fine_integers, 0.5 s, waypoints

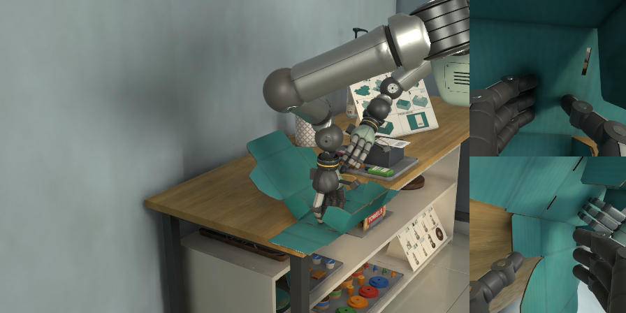R 494 -170 837, 4 79 -61, -62 50 61, 55, tips 0 -37 145, 23 36 147, 0 36 146, -23 36 146. L 427 72 771, 4 0 -100, 2 100 0, 28, tips 0 23 144, 23 -20 146, 0 -22 147, -23 -21 146. Base. Camera -364 1400 1473, 61 -73 -32, -77 -63 -4
49361,-16986,83699,-8153,24286,11737,5528,0,-3694,14460,2303,3592,14677,0,3604,14648,-2303,3593,14640,42675,7235,77069,314,31024,-18,2781,0,2332,14443,2303,-1999,14583,0,-2219,14654,-2303,-2148,14643,0,0,0

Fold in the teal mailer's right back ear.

49749,-13957,80847,-8764,23866,11554,5492,0,-3695,14454,2303,3615,14701,0,3578,14689,-2303,3621,14644,42705,7354,76241,208,30890,176,1240,0,1934,14343,2303,-2106,14688,0,-1917,14555,-2303,-1948,14543,3,14,-1
